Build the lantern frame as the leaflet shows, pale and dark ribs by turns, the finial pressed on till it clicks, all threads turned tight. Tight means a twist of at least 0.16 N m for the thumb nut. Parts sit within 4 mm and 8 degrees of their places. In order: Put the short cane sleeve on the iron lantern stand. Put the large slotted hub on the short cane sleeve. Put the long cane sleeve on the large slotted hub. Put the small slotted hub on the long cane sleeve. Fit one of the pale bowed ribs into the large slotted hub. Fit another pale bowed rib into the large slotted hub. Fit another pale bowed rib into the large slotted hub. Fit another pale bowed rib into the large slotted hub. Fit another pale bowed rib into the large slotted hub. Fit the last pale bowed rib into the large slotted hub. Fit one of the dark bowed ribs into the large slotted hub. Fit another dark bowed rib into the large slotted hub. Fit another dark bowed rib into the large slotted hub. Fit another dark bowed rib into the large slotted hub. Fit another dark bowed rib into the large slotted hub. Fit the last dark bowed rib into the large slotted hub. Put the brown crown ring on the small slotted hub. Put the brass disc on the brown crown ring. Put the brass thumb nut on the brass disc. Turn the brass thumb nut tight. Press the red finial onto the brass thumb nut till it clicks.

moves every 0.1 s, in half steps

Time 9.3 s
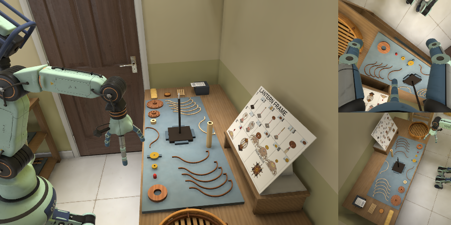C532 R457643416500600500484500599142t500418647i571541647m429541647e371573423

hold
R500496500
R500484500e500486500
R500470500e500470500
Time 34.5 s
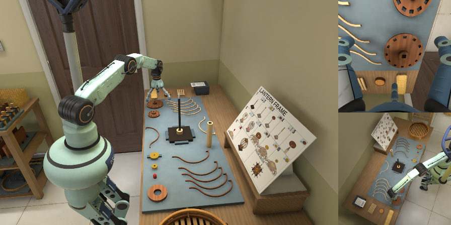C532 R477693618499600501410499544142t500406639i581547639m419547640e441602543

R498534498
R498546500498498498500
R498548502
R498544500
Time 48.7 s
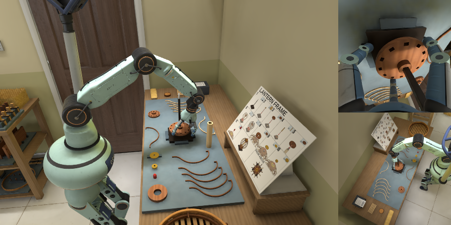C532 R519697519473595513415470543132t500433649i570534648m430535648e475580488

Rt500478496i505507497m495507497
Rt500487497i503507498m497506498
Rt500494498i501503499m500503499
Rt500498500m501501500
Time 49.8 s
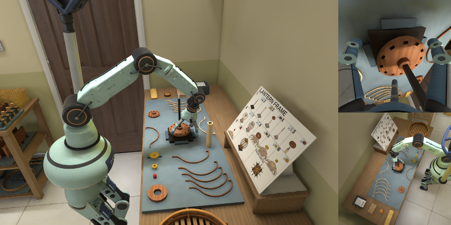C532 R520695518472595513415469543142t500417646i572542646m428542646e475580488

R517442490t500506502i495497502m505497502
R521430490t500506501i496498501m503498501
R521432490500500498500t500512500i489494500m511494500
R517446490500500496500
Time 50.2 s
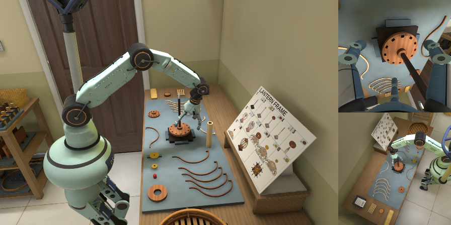C532 R524681516473595513415470543130t500427647i563537647m436537647e472574486

R517456488498500496500t500508499i491495499m509495499
R515460486497498494500t500506499i491494499m509495499
R515462488499498492500t500505500i490494500m510494500
R515462488499498492500t500505500i489493500m510494500
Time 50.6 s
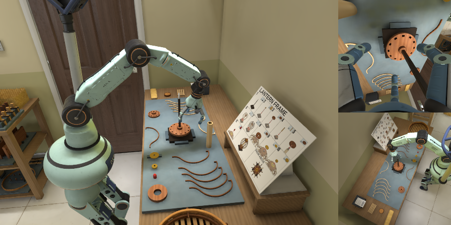C532 R528673513478597512413475542107t500435646i552530646m448530646e469570484

R515462486497498492500t500506500i489494500m511494500
R517462486497500492500t500508500i489494500m510494500
R515462488499500492500t500508500i489494500m510494500
R515464488499498492500t500509500i490494500m510494500
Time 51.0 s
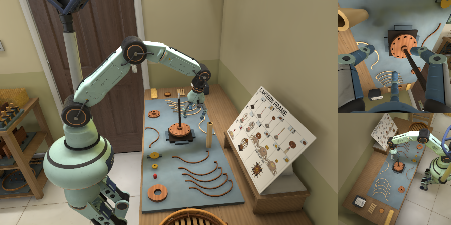C532 R532664511484598511411480542083t500444647i539523646m459523647e466566482

R517464486497498492500t500509500i490494500m510494500
R519466486497500492500t500509500i496497500m504497500
R522466484497500490500t500511500i496497500m504497500
R524470481497500490500t500512500m503498500
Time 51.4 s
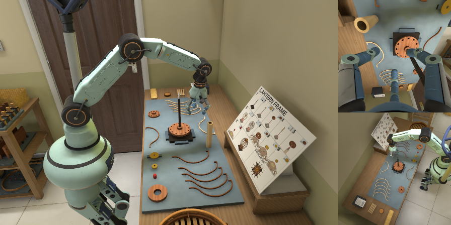C532 R536657507490599509410487542064t500456647i533519647m466519647e464563480

R526474479495500490500t500501500i497498500
R528480479495500492500t500504499i491495498m510495498
R532486477495500492500t500502500i498499500m502499500
R533492474495500494500t500509499i493497498m507496498
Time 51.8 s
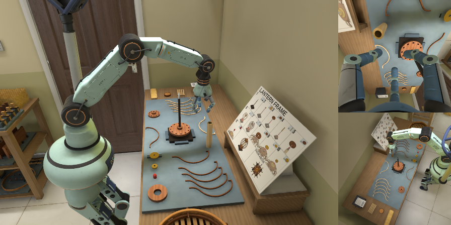C532 R543653502496600506409494542052t500461646i527516646m472516646e465563479

R533500474495502494500t500503501i504503501m496502501
R531506473495502494500
R531510473496502496500
R529514475496502496500
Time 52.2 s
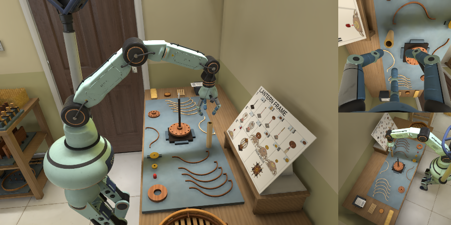C532 R550654496499600502410498543055t500464647i531518647m469517647e468566478

R526516479496502496500i501500500
R522514482496500498500
R515508488498500498500
R506504495
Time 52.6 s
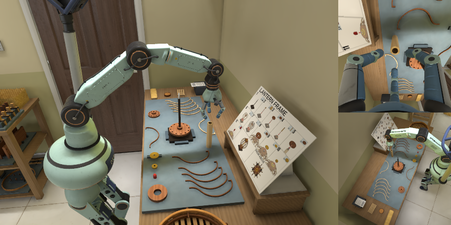C532 R554657493500600500410500544056t500464647i531518647m469518647e471570477

hold
R500500500
hold
hold
hold
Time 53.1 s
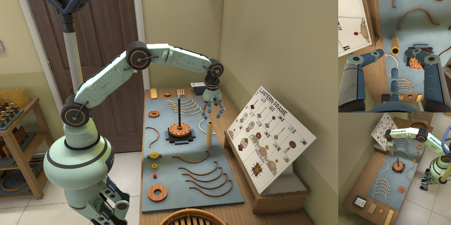C532 R554657493500600500410500544056t500464647i531518647m469518647e471570477

R500518500498500500500
R500538500
R500548502
R500548500
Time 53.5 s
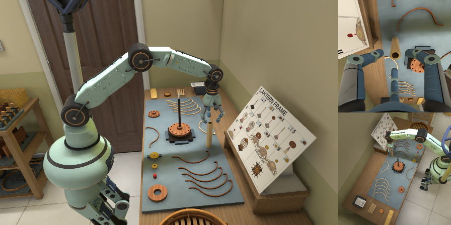C532 R554665493500600499410500544056t500464647i531518647m469518647e473572478

R498546500
R500536500
R500520500
hold
